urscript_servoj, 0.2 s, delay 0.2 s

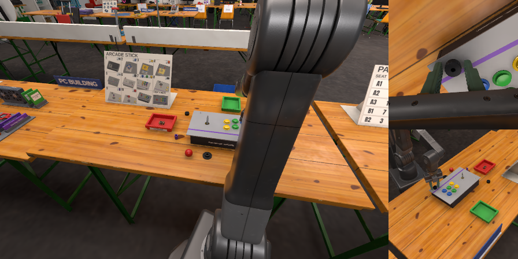R joints -16 22 98 0 61 -154, 464 48 76, 0 0 -100, 18 98 0, 35. Torso joints 380. Base. Camera -94 38 569, 67 33 -67, 45 -90 0
servoj([-0.2773, 0.3753, 1.7026, 0.0021, 1.0646, -2.6801])
rq_move(175)
set_torso([0.380])
set_base([0.000, 0.000, 0.0000])

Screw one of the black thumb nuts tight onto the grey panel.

servoj([-0.2768, 0.3758, 1.7036, 0.0025, 1.0636, -2.6903])
rq_move(221)
